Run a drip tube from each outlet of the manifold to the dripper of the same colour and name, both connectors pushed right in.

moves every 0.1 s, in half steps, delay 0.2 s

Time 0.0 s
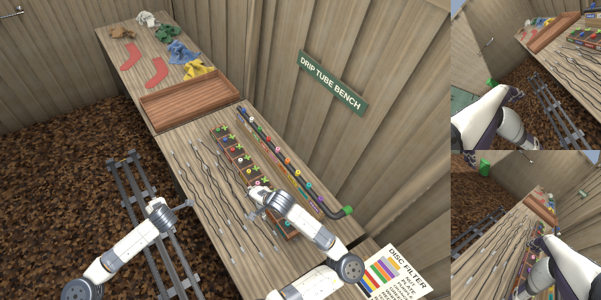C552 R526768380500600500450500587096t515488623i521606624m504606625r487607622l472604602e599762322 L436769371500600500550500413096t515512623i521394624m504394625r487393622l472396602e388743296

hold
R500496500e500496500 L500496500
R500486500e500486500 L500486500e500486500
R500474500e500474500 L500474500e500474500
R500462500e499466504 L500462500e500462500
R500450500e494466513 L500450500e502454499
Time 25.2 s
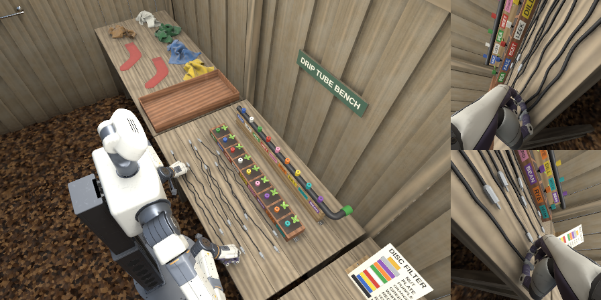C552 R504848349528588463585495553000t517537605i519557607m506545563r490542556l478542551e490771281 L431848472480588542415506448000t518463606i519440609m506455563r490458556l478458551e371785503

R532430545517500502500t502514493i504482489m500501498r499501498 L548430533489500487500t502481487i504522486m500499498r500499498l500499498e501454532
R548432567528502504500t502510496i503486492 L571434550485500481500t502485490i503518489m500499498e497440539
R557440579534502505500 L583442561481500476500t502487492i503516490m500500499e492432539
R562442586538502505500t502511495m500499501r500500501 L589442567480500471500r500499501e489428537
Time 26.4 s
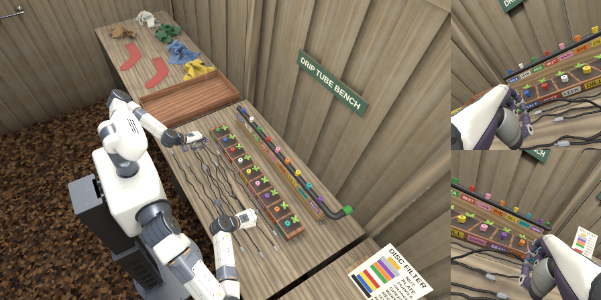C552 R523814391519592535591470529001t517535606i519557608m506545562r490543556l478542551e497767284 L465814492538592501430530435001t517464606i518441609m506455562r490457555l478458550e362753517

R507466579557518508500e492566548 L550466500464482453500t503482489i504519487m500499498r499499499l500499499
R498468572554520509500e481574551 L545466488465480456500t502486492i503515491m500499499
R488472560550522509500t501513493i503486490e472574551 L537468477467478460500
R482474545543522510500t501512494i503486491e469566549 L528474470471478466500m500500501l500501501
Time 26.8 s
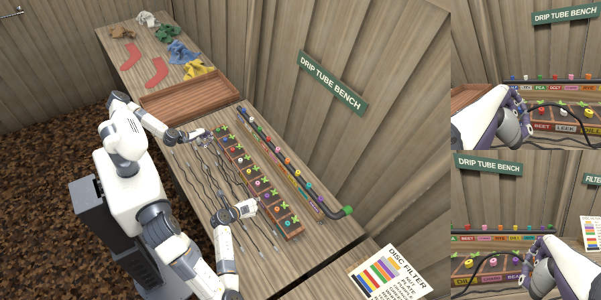C552 R524805409521572566595468505001t517535606i518557608m506545562r490543556l478542551e496778292 L476806492567573486449532420001t517464606i518441609m506454561r490456555l478458550e361755516

R483480532532518508500t501511495 L518480471477482476500t503486492m500501501r500500501
R489490517519510503500t502511495i503487491 L511488481485490485500
R496496507
R500500500
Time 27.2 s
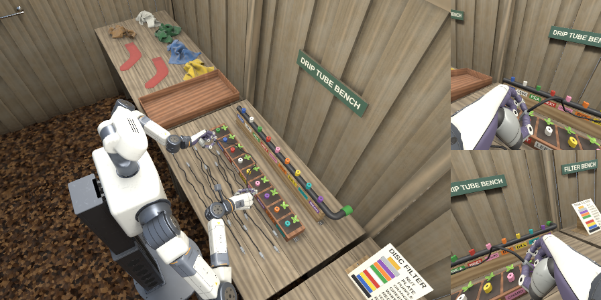C552 R522800418527554580596476483001t517535606i519557608m506545562r490543556l478542551e491791302 L482800486583554484467524409001t517464606i519442609m506455562r489456555l477458550e365766513

hold
hold
hold
hold
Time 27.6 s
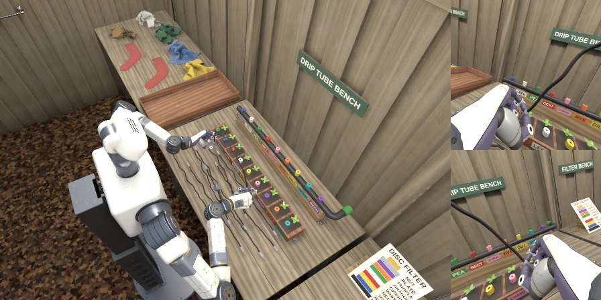C552 R521800419528552580595476483001t517535606i518557608m506545562r490543556l478542551e490793303 L483799486584552484468524408001t517464606i519442609m506455562r489456556l477458550e365768513

B500501500
B499508500
B499520500
B500533500
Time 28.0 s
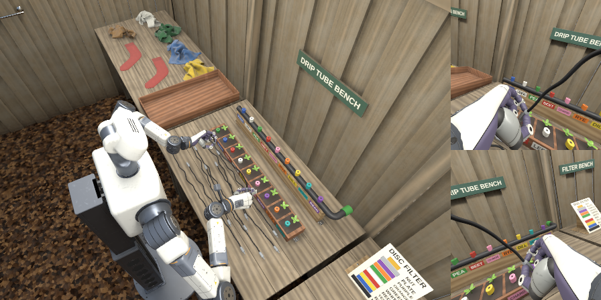C552 R521800419528552580595476483001t517535606i518557608m506545562r490543556l478542551e490793303 L482799486584552484468524409001t517464606i519442609m506455562r489456556l477458550e365768513

B499545500
B498555500
B499561500
B499565500
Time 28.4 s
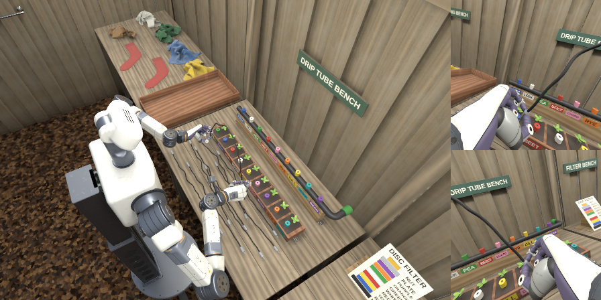C552 R514800431528552580596476483001t517535606i518557608m506545562r490543556l478542551e484793313 L475800499584553484468524408001t517464606i519442609m506455562r489456556l477458550e359768523

B498566500
B498565500
B499561500
B499555500
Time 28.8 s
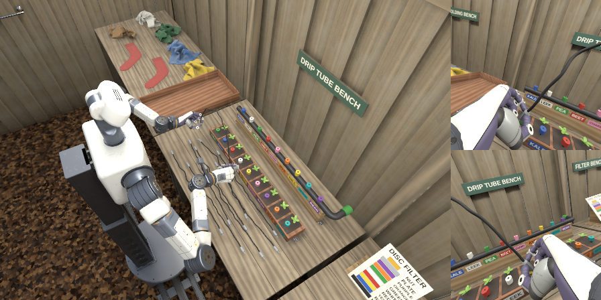C552 R500800455528553580595476483001t517535606i518557608m506545562r490543556l478542551e470793336 L461800523584552484468524408001t517464606i519442609m506455562r489456556l477458550e345768546

B499546500
B499535500
B499522500
B500510500
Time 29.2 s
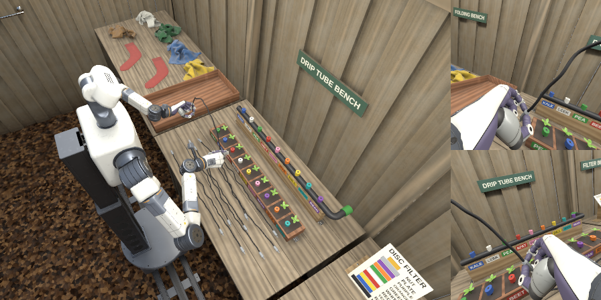C552 R489800475528553580595475483001t517535606i518557608m506545562r490543556l478542551e458793357 L450800542584552484468524408001t517464606i519442609m506455562r489456556l477458550e334768567

hold
hold
hold
hold
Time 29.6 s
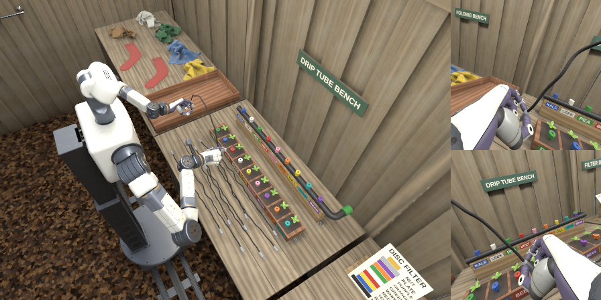C552 R487800478528553580595476483001t517535606i518557608m506545562r490543556l478542551e456793362 L448800545584552484468524409001t517464606i519442609m506455562r489456556l477458550e331768572

hold
R499500502
hold
L501500498
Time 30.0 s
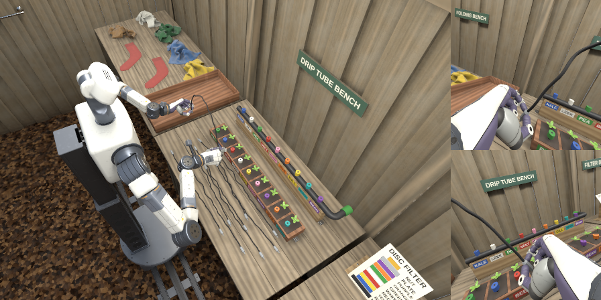C552 R487800478528553580595476483001t517535606i518557608m506545562r490543556l478542551e456793362 L448800545584552484468524408001t517464606i519442609m506455562r489456556l477458550e331768572

hold
hold
hold
hold
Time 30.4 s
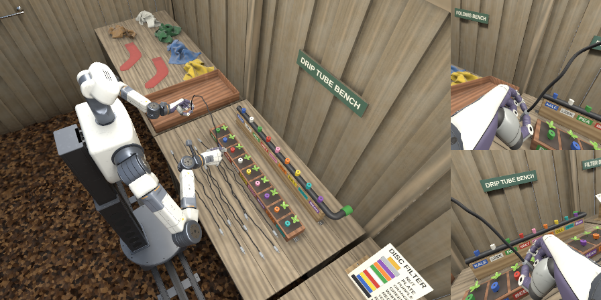C552 R487800478528553580595476483001t517535606i518557608m506545562r490543556l478542551e456793362 L448800545584552484468524409001t517464606i519442609m506455562r489456556l477458550e331768572

hold
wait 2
R498506520505502503500 L530490503493496501500
R497512539511504506500 L563478505486492501500
R494518556514506508500 L592470507480490503500t502485491i503516489
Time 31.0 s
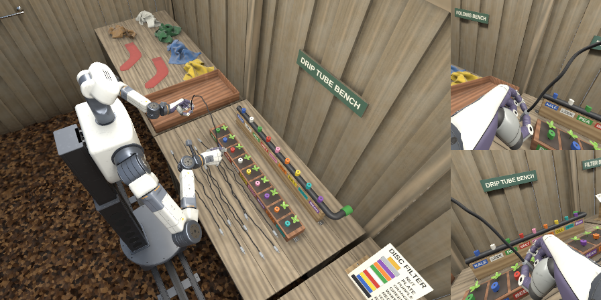C552 R487800478528553580595476483001t517535606i518557608m506545562r490543556l478542551e456793362 L448800545584552484468524408001t517464606i519442609m506455562r489456556l477458550e331768572

R495518563516508509500e483542566 L603470508480490503500t502486492i503515490e600542493
R494520570518508512500e480540574 L609468509480490503500t502485491i503516489e609536491
R494520570518508512500t500511495i503486490e478538574 L609474509483492502500t503482489i504519487e608530486
R492522573519508511500e472536576 L612478511485494499500t503479487i505521485e607526479
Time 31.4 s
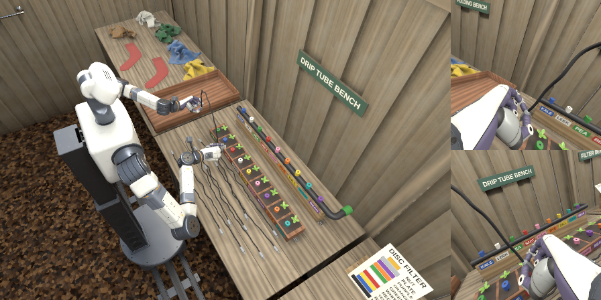C552 R486803488529546584596482477001t517535606i518557608m506545562r490543556l478542551e452801373 L465794546584551483473512404001t517464606i519442609m506455562r489456556l477458550e346777571

R495522572520508509500e473528574 L611486513490494497500t503477484i505523482e602518476
R505524571518506505500e479520568 L612492515494496494500t504474482i506525480e595510472
R512528566514504503500e485512560 L613500514497498494500t504473480i506526478e591506470
R518532555512502500500t502512494i503485489m500500501e492506548 L612504515498500495500i506526478e588502468
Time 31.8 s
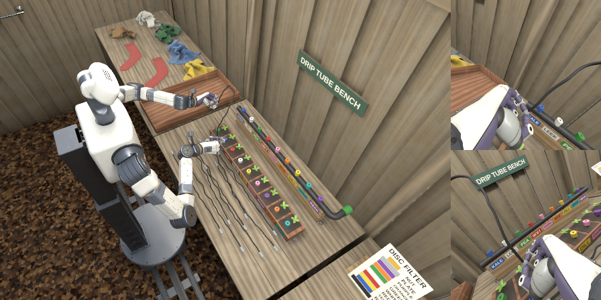C552 R485806504530536588595493470001t516535606i519557608m506545562r490543556l478542551e447808388 L488789548585549482478502402000t518464606i518443609m506455562r489456556l477458550e368782567

R523534542510500499500t502515492i503483487 L607510517500500496500e583500465
R524534527t503518490i504481485 L587526520500500496500e563502468
R521534516t502515492i504483487 L564544521e543506471
R515528510t501511495i503486490m500500499 L540548519e526508478
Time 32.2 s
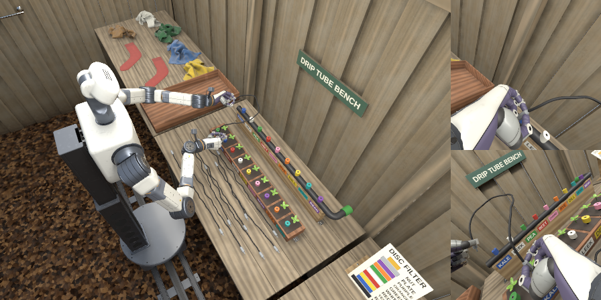C552 R489813516532528590595497468001t516535606i519557608m506545563r490543556l478542551e445809399 L512790551587546481478500402000t517463606i519442609m506455562r489456556l477458550e387782560

R510522507 L524540515e516508484
R507512504 L510526510e507506490
Lt505478484i505524481e500502496
Lt504482488i504521485m500499498r500500498l500499499
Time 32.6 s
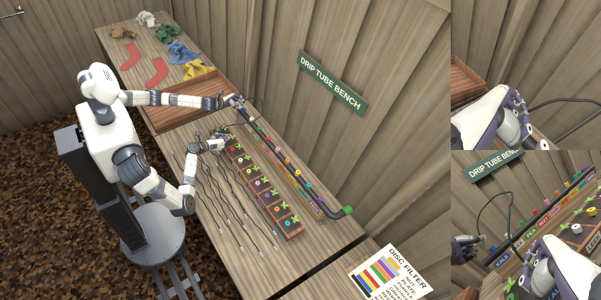C552 R492819518532528591595497468001t516535606i519557608m506545562r490543556l478542551e445809402 L522798555587545481478500402000t516462606i519442609m506455562r489456556l477458550e394783555

Lt503486492i503517489r500499498
Lt503488494i503514491m500499499r500500499
Lt503488493m500500501
Lt503487493i503514491r500500501l501501501
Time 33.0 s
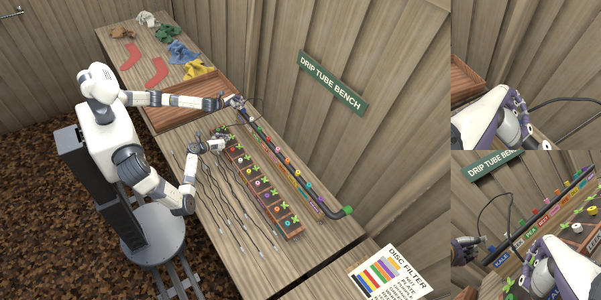C552 R493819519532528591595497468001t516535606i519557608m506545562r490543556l478542551e445809402 L522799555587545481478501402000t517463606i519442609m506454561r490456554l477457550e394783555

hold
hold
hold
hold
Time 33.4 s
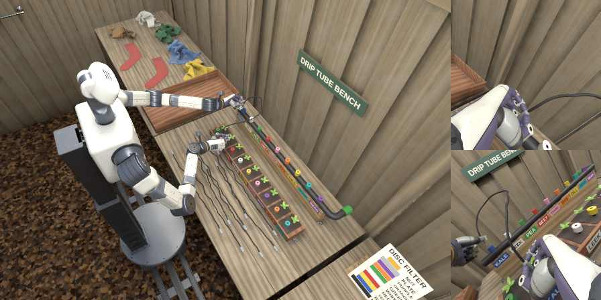C552 R493819519532528591595497468001t516535606i519557608m506545562r490543556l478542551e445809402 L522799555587545481478501402000t518464606i519443609m506454562r490456555l477458550e394784555

hold
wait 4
L498500499496500491500
L498502499493498480500
L496504498489498474500
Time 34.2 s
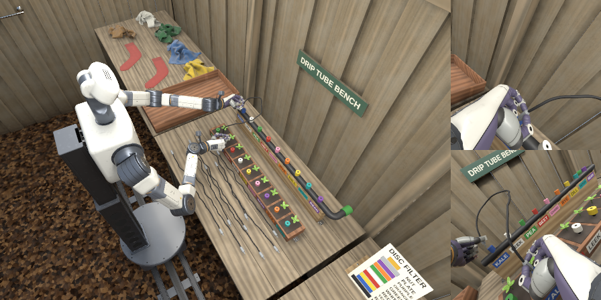C552 R493819519532528591595497468001t516535606i519557608m506545562r490543556l478542551e445809402 L522799555588544481478501402000t518464606i519443609m506454562r490456555l478458550e394784555

L498502499488500473500
L498500499490500476500m500501501r500501500
L497502501493500480500
hold
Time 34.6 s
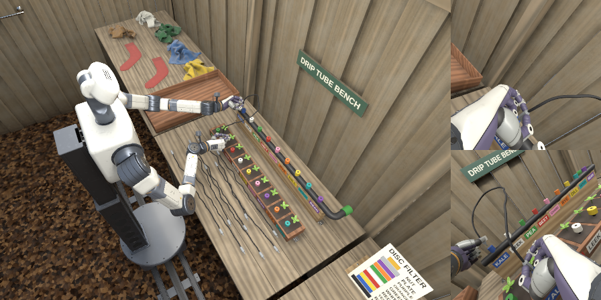C552 R493819519532528591595497468001t516535606i519557608m506545562r490543556l478542551e445809402 L522799555594527478479497402000t518464606i519443609m506454562r490456555l478458550e391790551

hold
hold
hold
hold
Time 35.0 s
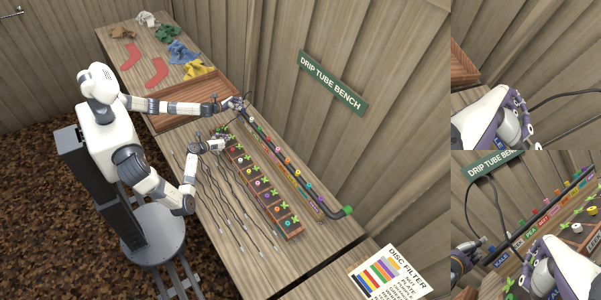C552 R493819519532528591595497468001t516535606i519557608m506545562r490543556l478542551e445809402 L522799555596520478478496402000t518464606i519443609m506455563r490457556l478458550e389793548

hold
hold
Rt502511495m500500501
hold
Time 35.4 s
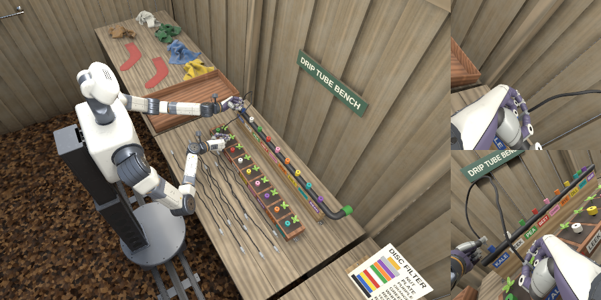C552 R493819519532528591595497468001t516535606i519557608m506545562r490543556l478542551e445809402 L522799555596520478478496402000t518464606i519443609m506455563r490457556l478458550e389793548

hold
hold
hold
hold
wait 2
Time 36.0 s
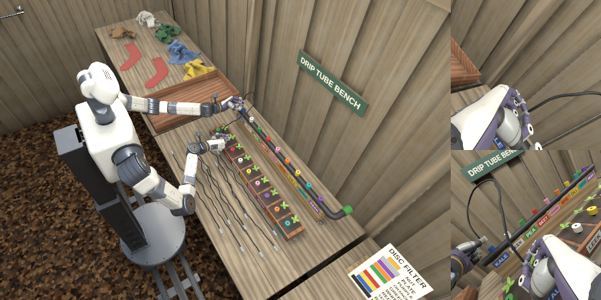C552 R493819519532528591595497468001t517535606i519557608m506545563r490543556l478542551e445809402 L522799555596520478478496402000t518464606i519443609m506455563r490457556l478458550e389793548

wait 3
R504504500501500503500e493504501 L504506505503500499500e504508489
R512508500503500504500e487508502 L509510509e507512483
R513512500e485508503 L510514510502500501500e508512481
R511510501e486506504 L510510507e510508482
R507508504 L509508505e507508483
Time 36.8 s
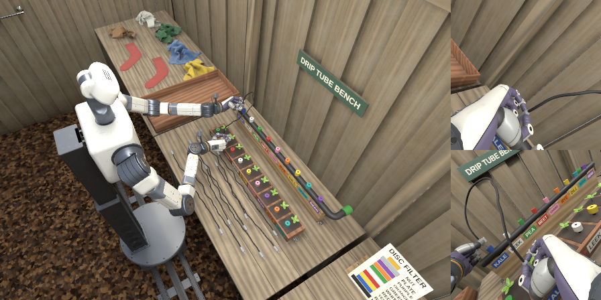C552 R494820519531527591595499468001t517535606i519557608m506545563r490543556l478542551e444810402 L523800556596520478478497402000t518464606i519443609m506455563r490457556l478458550e390794546

R505508503 L505506503e507508483
R505506503 L505506503e507508483
R504506502 L504506502e504506484
R502508501 L503508499e502506488
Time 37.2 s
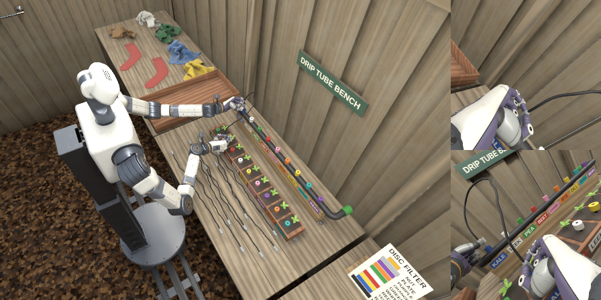C552 R495822519531527591595499468001t517535606i519557607m506545563r490543556l478542551e443811403 L525802557595520478478497402000t518464606i519443609m506455563r490457556l478458550e391796543

R500512500 L500512500e500506491
R497516501t501513495i503486490 L498516499t502485492i502515490e498508492
R497520501t502516493i504483488 L501520498t502483490i503518488e498508492
R496522503499500502500t502518491i504481485 L501522498t502480488i503520486e500506491
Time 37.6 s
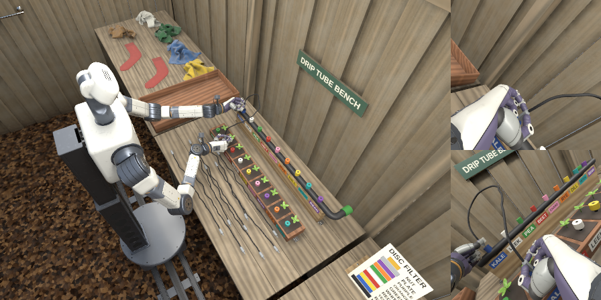C552 R496823519531527591595499468001t518535606i519556607m506545563r490543556l478542551e442810404 L525803557595520478478497402000t518464606i519443608m506455563r490457556l478458550e392797540

R498522504t502521489i505479483 L503524499t503478486i504522483e500506491
Rt503523486i506477480 L503522499t504475484i505524481e500506491
Rt503525484i506475477 Lt504474481i506526478e498506495
Rt503524485
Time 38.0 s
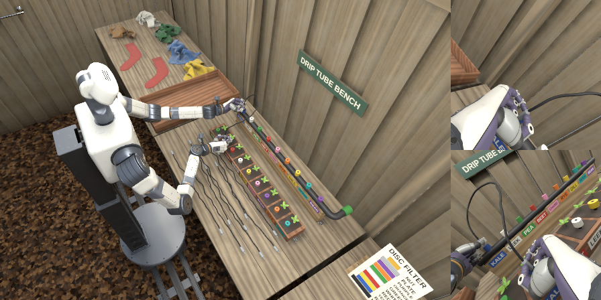C552 R495824519531527591595499468000t518536605i519557607m506545563r490543556l478542551e442811404 L525804557596520478478498402000t519463605i519443608m506455563r490457556l478458550e392798539

L500520500
Lt503474482
hold
hold
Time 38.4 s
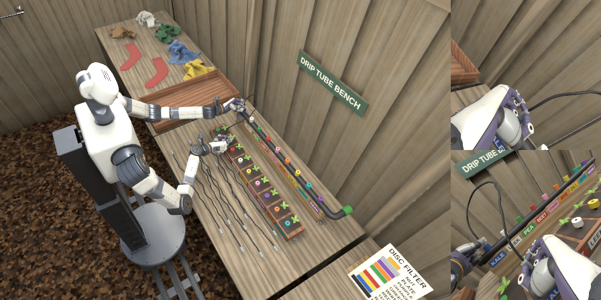C552 R495824519531527591595499468000t518536605i519557607m506545563r490543556l478542551e442811404 L525804557596520478478498402000t519463605i519442608m506455563r490457556l478458550e392798539

hold
hold
R500508500t501518490i504480485 L501510503t502481489i504521486
R501500498t500505498i501493497 L500500504t500494497i501507497
R501496498t500499500i500501500 L500496504t500501500i500499500
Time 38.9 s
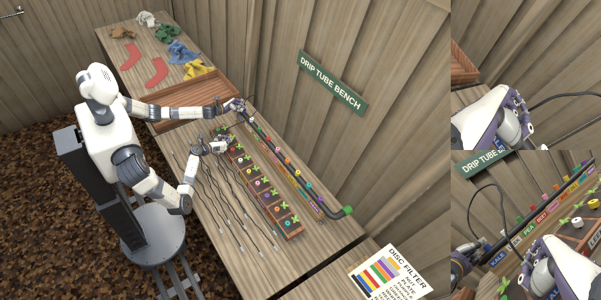C552 R495824519531527591595499468000t518536605i519557607m506545563r490543556l478542551e442811404 L525804557596520478478498402000t519463605i519442608m506455563r490457556l478458550e392798539

R502494501t500497500i500503500 L501494503t500503500i499497500
R504488502496500503500 L504486502502500508500t501503500i500497500
R505480503491500504500 L507478504505500516500i500498499
R504476500486500504500 L505474503505500523500t500501500
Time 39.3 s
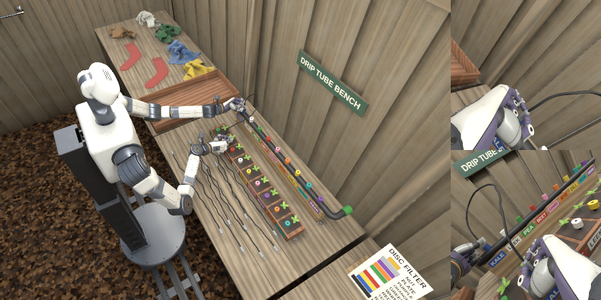C552 R495824519531528591595499468004t518533606i519559608m506545563r490543556l478542551e442811403 L525804557595521478478497402003t518466606i518440609m506455563r490457556l478458550e391797541

R503478499486500504500 L502480501505500525500i500499500m500501503r500501502l500501501
R500488500491500504500i499502500m500499504r500498504l500499503 Li500499500m500501507r500503503l501502505
Rm500499506r500499503 L500496500501500507500t499501500m500502507r500502506l501501504
Rm500500506r500498506l501498506 Lm500500506r500501504l501502504
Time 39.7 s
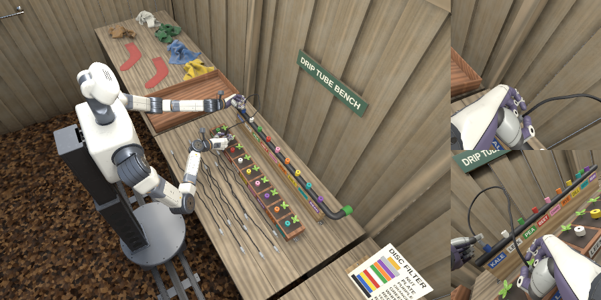C552 R496819519530537588595500468005t518533606i519560608m506545563r490543556l478542551e445810404 L525799558591536480479497402005t519467606i518438608m506456564r490458557l478459551e394791547

Rt500500501m500500506r500500504l500499504 Lm500500505l501501504
Rm500499505r500500504l500500503 Lr500500502l501501504
Rt499500501m500499504r500500502l500500502 Li500501500r500500502l500499503
Rm500500502r500500502 Lm500500501r500500502l500500502
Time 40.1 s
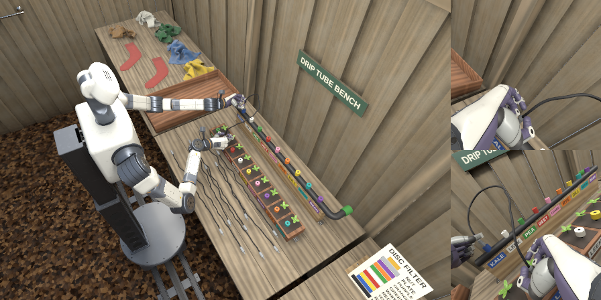C552 R496819519530537588595500468006t518532606i518562608m506544571r490542562l478540556e445810405 L525799558590538480479497402006t518468606i518437608m506457572r490460561l479461557e395790548

Rt500505500i501495500r500499503l501499502 Lt500496501i500506500r500500503
R499502497t500505500m500500501 L500502500r500500503
Ri500495500 Lt500496500i501506499
Ri500495500 L500504500i501506500
R500504500i500495500 Li501505500
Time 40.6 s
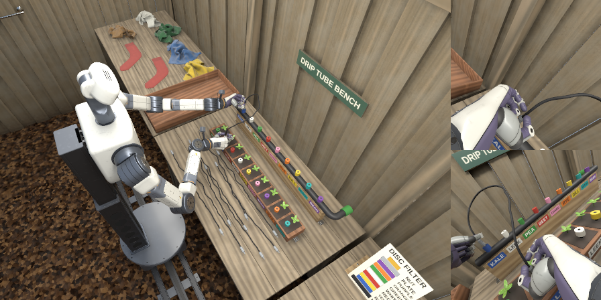C552 R496819519530537588595500468000t518536607i519558608m506544574r490541566l478539559e445810404 L525799558590538479479497402001t518465607i518442608m506457574r490460565l478461559e395790548

R500506500t500499500i501495500 L499506502t499500500i500505500
R500508500t500497499i501495499 L499510502t499502500i500505499
R502512501498500499500i501495498 L500514500i500505498
R502514501i500495498 L502518501t501490495i502508494m500500499r500500499l501500499
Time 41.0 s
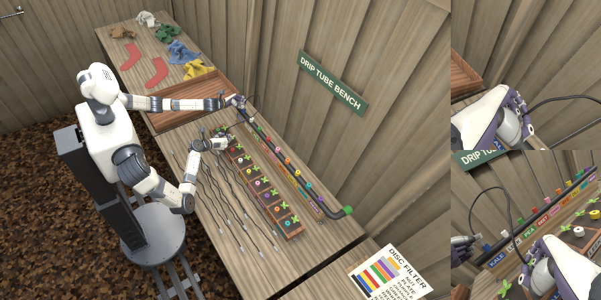C552 R496819519530537588595500468000t518536607i519554609m506543574r490541566l478539559e445810404 L525800558590537480479497402000t518465607i519447609m506457574r490460566l478461560e394790548

R502512501t499503499i500498499 Lt502479488i504516487m500500497r500500497l501499498
Rt501515493i503489492m500500498r500500498l500500499 Lt504471480i506523479l501500497
Rt502524485i505481484m500500497r500500497l501500497 Lt504471480i506523479m500500497r500500497l501500497
Rt503528480i506477479m500500497 Lm500500497r500500497l501500497
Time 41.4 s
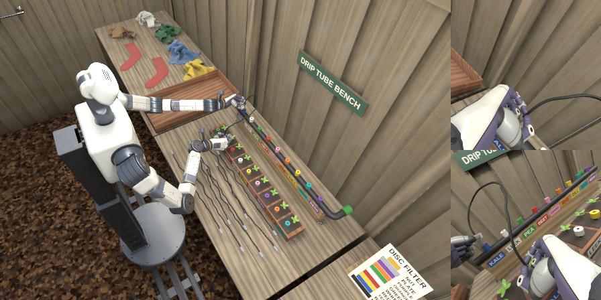C552 R496820519530537588595499468000t519534606i519551607m506543574r490541566l478539559e444810404 L525800558591537479479497402000t518465606i519449607m507457573r490460565l479461559e394790548

Rt503526482i506477481m500500497r500500497l501501497 Lm500500497r500500497
R504514500t503526482m500500497r500500497 L502516505m500500497r500500497l500500498e498498504
R509520500i506477481m500500497l501501498 L502524508i506524479m500500497r500500497l500500498
R511528501t503527481i506477480m500500497r500500497l500500498 L506534510m500500497l500500498
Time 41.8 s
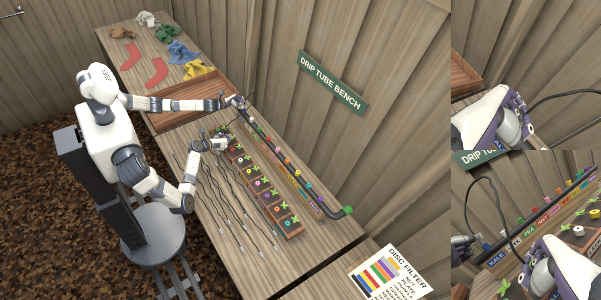C552 R496820519530537588595499468000t519537605i520550606m506543571r490541563l479539556e444810404 L525800558591537479479497402000t518464606i519449607m507457569r490460561l479461555e394790548

R512538502m500500497l500500498 L509544509m500500497r500499498l500499498
R511546504m500500497r500501497l500500498 L510552510501500503500r500499498
R513550505m500500497r500501497l500501498e498500504 L509560509i506524480m500499498l500499499
R513548505e499500502 L509562509r499499499l500499499
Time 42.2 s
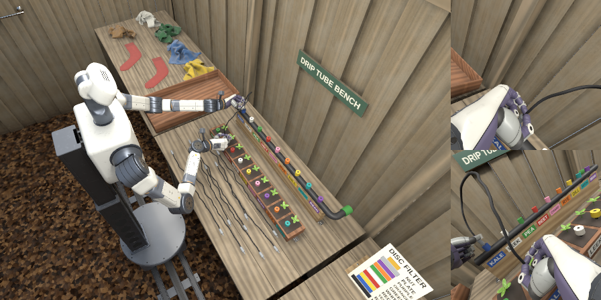C552 R496821519530536588595499468000t519537605i520550606m507543567r490541559l479540553e444810405 L525801558591536479479498402000t519464605i519449606m507457565r490460558l479460553e395790547

R514548503t503526482i506477481m500501498r500501498l500501499e498502499 L509562509m500499499
Rl500501499 Lr500499499l500499499
R512548502t503526483m500501499r500501499 L507554513497498505500r500498499
hold
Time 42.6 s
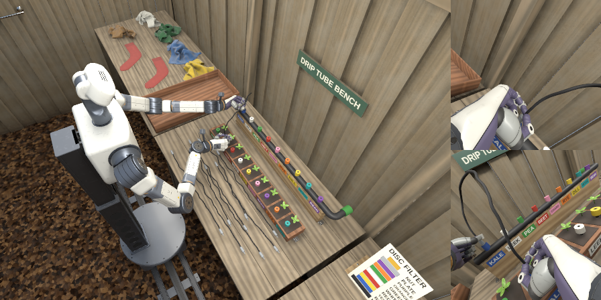C552 R496822519530536589595499468000t519538604i520550605m507544564r490542557l478541551e445809406 L526803558591536479478499403000t519464604i520449606m507456563r490459557l478459551e396790546

R512546502i506477482 L507550513t503473482i506523481
R508530502t502520489i504484489m500500502r500500501l500499501 L504532509t502479488i504517488m500500502r500501502l500501501
R504512500t499505499i500500498m500497504r500499504l500499503 L500512504t500493497i501501497m500503504r500503504l501502505
R502504501t498493503i498514502m500499509r500498508l501497506 L499502502t499505503i498487502m499501509r500502508
R498498499t499490504i498516502m500500506l501499505 L497496501t499508502i498485502m500500506r500501505l501501507e493496510
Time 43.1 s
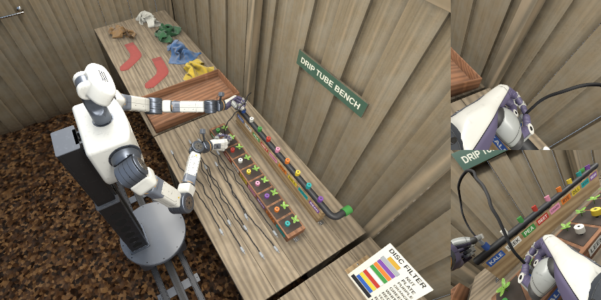C552 R496822519530536588595499468000t519537604i520550605m507545563r490542556l478542551e445809405 L525802558591536479478498402000t519464605i520449606m507455563r490457556l478459551e396790547

R487492482t498488504i498515502m500500504 L478492499t497510502i497485502m500499506
R474486463t498493501i499506501m499500502r500500502l500500502e493502462 L455484496i499494500m500500502r500500502
R459480441489500503500t500499499i500501500m499500503r500500502e496500448 L426482489501500503500t500502500i500499500m500500503r500500502
R450472429475500509500i500498500l500500502e500496450 L408478484502500505500t500499500i500502500r500500502l500500501
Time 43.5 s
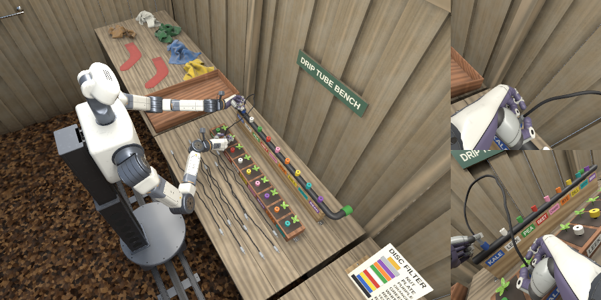C552 R495821518530538587595500468011t518529608i518565607m507543571r490540564l479540557e444810403 L524801558590538479479497402010t518471607i518435608m507457571r490459563l479461558e393790549

R448468419457500513500t500502499e510492457 L396476478503502511500r500500502
R450470411444498515500e520488468 L389476474503502515500t500499500
R465484401442490510500l501500501e529480454 L388474471504502518500
R486500392448484504500e534470430 L387478468503500520500
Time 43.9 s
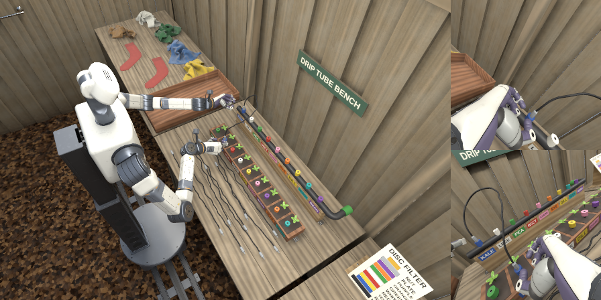C552 R486816504528553580595499467012t518528607i517566608m506543574r490540566l478539559e444810393 L506797555589542480479498402012t517472607i517434608m507457574r490460565l479461560e378791556

R503514386454480498500e534460409 L387486468505500523500
R509518387457480495500e530452398 L388496471506502526500
R512522386459478496500e528442394 L386512475507502533500
R511520388460478494500e522432396 L387524477507502538500
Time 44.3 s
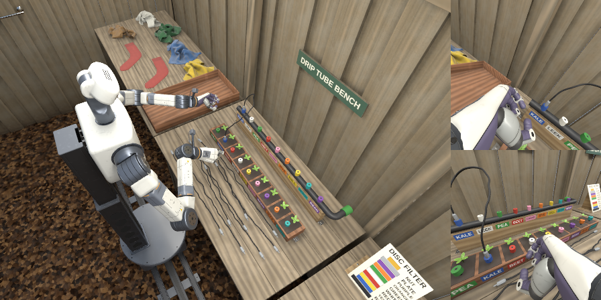C552 R481816482520580557597492478011t517528606i517566608m506543574r490540566l479539560e450804380 L482793549582554481479497402011t517472607i517434608m507457574r490460566l479461560e363788563

R511522388460478494500e519424399 L393538476509504541500
R511522388460478494500 L398544474513506543500
R513522389462478495500 L409552462523514546500
R512522390462478495500 L421556448529524548500e506502497
